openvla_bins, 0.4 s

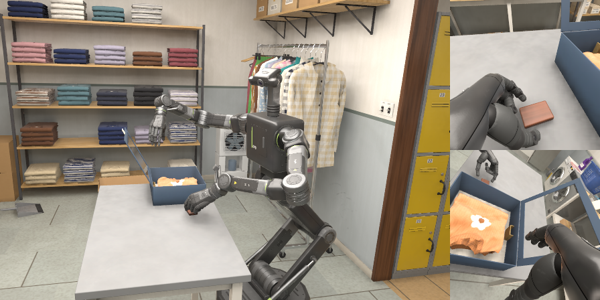R -343 -47 2000, -3 97 25, -9 25 -96, 96, tips 15 -12 123, 21 105 124, 4 106 126, -13 106 121, -28 104 103. L -136 256 1667, -25 64 72, 93 -6 37, 36, tips 15 -12 125, 15 -81 125, 6 -44 74, -10 -40 66, -22 -39 60. Base. Camera 713, 4 -97 -26

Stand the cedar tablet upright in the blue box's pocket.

128 128 128 128 128 128 255 128 128 128 128 128 128 128 128 128 128 128 128 128 128 128 125 129 126 128 127 127 94 128 128 128 128 128 128 128 128 128 128 128 128 128 128 128 128 128 128
